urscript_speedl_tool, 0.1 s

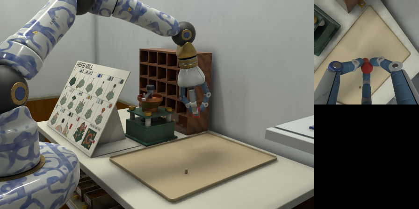R 133 256 999, 21 97 11, 75 -9 -65, 17, tips 0 -16 145, 14 8 145, -16 9 145. Base. Camera 1219, 0 23 97, 100 -1 0

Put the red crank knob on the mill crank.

speedl(in_tool([-0.087, -0.187, -0.151, 0.02, -0.03, 0.08]), a=5)
rq_move(251)
set_thumb([0.000, 0.000, 0.000])
set_index([0.000, 0.000, 0.000])
set_middle([0.000, 0.000, 0.000])
set_base([0.000, 0.000, 0.00])
